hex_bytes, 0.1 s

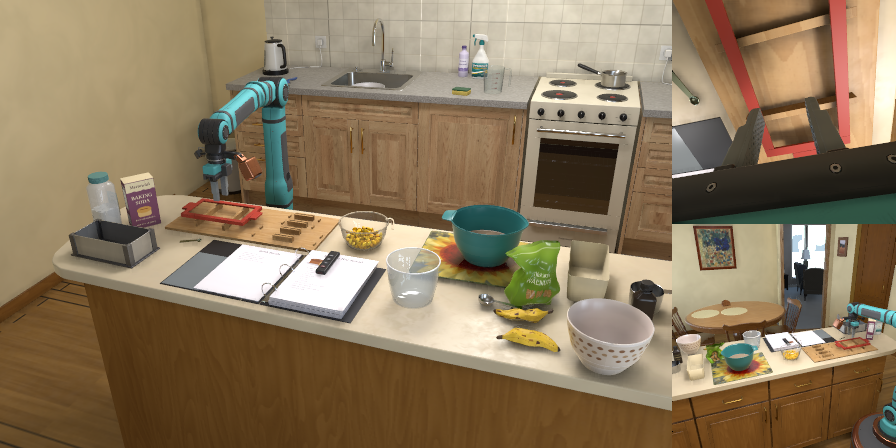R -426 833 1971, -1 100 0, 38 0 93, 43. Base. Camera 1851, -2 44 90, 100 4 0

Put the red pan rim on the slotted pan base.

7908C38218008008009AE800800800
